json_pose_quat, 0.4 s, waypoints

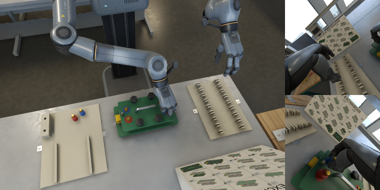R 624 92 99, 0 1 -100, 99 17 1, 15, tips 17 30 123, 25 61 125, 6 61 124, -13 42 57. L 558 339 239, 18 0 -98, -98 0 -18, 67, tips 16 -5 124, 27 -88 125, 6 -88 125, -13 -40 67. Base. Camera 941 -112 803, -50 14 -86, 25 97 2
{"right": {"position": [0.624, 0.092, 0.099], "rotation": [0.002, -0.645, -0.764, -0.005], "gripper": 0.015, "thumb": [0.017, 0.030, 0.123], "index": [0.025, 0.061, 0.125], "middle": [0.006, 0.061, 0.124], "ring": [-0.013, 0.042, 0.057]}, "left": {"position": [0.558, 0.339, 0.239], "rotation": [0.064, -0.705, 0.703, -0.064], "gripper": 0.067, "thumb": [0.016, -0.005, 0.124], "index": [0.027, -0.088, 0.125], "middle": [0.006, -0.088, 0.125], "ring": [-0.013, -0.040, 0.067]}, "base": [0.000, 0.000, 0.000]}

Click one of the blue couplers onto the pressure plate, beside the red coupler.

{"right": {"position": [0.624, 0.092, 0.085], "rotation": [0.003, -0.645, -0.764, -0.005], "gripper": 0.001, "thumb": [0.021, 0.058, 0.112], "index": [0.024, 0.045, 0.119], "middle": [0.006, 0.048, 0.118], "ring": [-0.013, 0.041, 0.057]}, "left": {"position": [0.558, 0.340, 0.239], "rotation": [0.062, -0.706, 0.703, -0.062], "thumb": [0.017, -0.005, 0.124]}}
